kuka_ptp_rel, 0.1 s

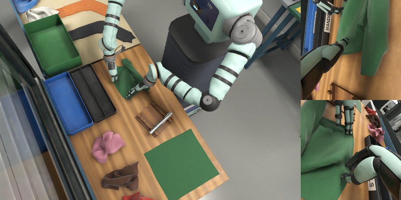R joints 72 33 -91 66 117 -33 -29, 532 -46 812, 0 0 -100, 35 94 0, 16, tips 13 25 104, 18 53 105, 3 54 105. L joints 53 39 -72 102 56 -91 73, 445 124 811, -7 37 -92, -88 42 23, 25, tips 47 -87 63, 22 -120 82, 3 -128 87. Torso joints 293. Base. Camera 751 552 1938, -27 -31 -91, -87 49 8

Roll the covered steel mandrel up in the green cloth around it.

R: PTP_REL {A1 0.00, A2 -0.25, A3 0.19, A4 -0.44, A5 0.19, A6 -0.26, A7 -0.18}
R: GRIP(17.2)
L: PTP_REL {A1 0.12, A2 -0.12, A3 0.08, A4 -0.41, A5 0.05, A6 0.23, A7 -0.33}
L: GRIP(23.2)
L: SET_middle({middle_x 0.1, middle_y -0.2, middle_z -1.0})
